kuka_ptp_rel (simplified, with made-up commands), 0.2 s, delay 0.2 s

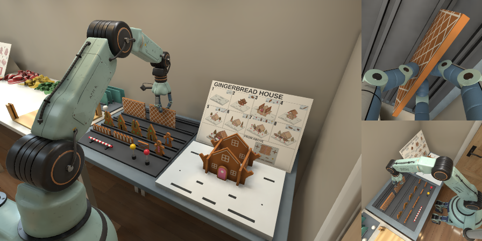R joints -2 36 72 -1 62 10, 582 16 108, 0 -1 -100, 99 -13 0, 14, tips 0 -13 147, 14 9 147, -13 9 148. Torso joints 226. Base. Camera -268 -434 573, 81 33 -49, 38 -92 1

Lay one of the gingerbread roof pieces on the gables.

PTP_REL {A1 0.00, A2 0.04, A3 -0.06, A4 0.00, A5 0.03, A6 0.00}
GRIP(0.0)
SET_thumb({thumb_x 0.0, thumb_y 1.3, thumb_z -0.5})
SET_index({index_x -1.1, index_y -1.5, index_z -0.8})
SET_middle({middle_x 0.6, middle_y -1.5, middle_z -0.7})
